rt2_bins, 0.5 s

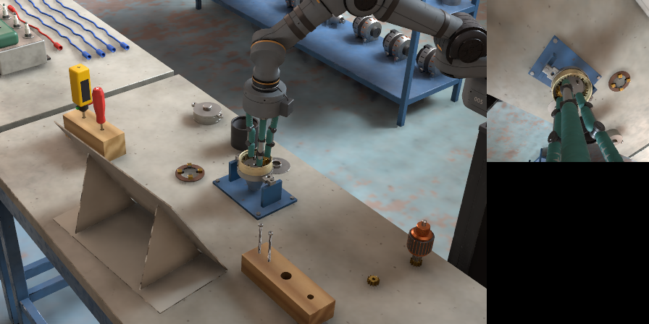R 594 -320 919, 1 -4 -100, 99 -14 1, 31. Base. Camera 1571 839 1953, -51 -64 -57, -79 61 2

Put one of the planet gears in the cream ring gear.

0 129 127 131 128 128 116 210 128 128 128
